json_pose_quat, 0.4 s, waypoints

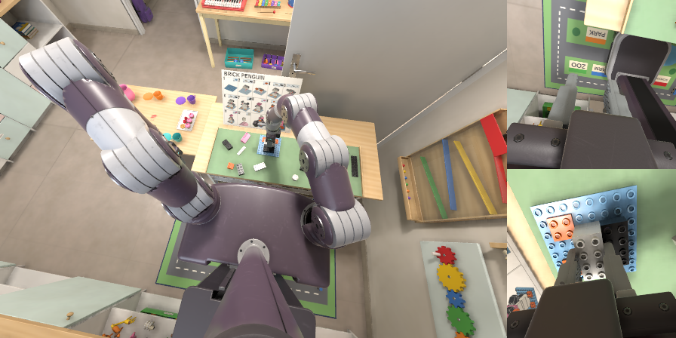R 495 -1 54, -1 0 -100, -100 1 1, 30. L 232 389 208, 0 0 -100, 0 -100 0, 36. Base. Camera -3 11 895, 36 6 -93, 16 -99 0
{"right": {"position": [0.495, -0.001, 0.054], "rotation": [0.003, 0.703, -0.711, -0.003], "gripper": 0.030}, "left": {"position": [0.232, 0.389, 0.208], "rotation": [0.002, 1.000, -0.002, -0.002], "gripper": 0.036}, "base": [0.000, 0.000, 0.000]}

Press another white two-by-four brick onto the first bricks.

{"right": {"position": [0.495, -0.002, 0.053], "rotation": [0.000, 0.704, -0.710, -0.001], "gripper": 0.041}, "left": {"rotation": [-0.002, 1.000, -0.006, 0.001]}, "base": [0.000, -0.001, 0.000]}
